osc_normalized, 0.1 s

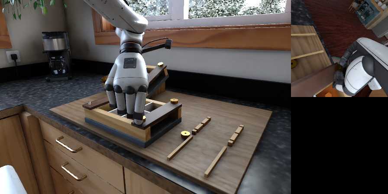R 476 -11 88, 0 -1 -100, -73 -69 0, 7, tips 24 46 154, 25 86 157, 9 62 93, -14 57 83, -30 58 75. Base. Camera 147 -382 334, 65 68 -33, 71 -70 -3

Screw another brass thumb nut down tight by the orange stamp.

[-0.001, -0.003, -0.001, 0.004, 0.004, -0.291, 1.00, 0.000, 0.000, 0.000, 0.000, 0.000, 0.000, 0.000, 0.006, -0.006, -0.006, 0.008, 0.001, 0.000, 0.000, 0.000, 0.000, 0.000, 0.000]
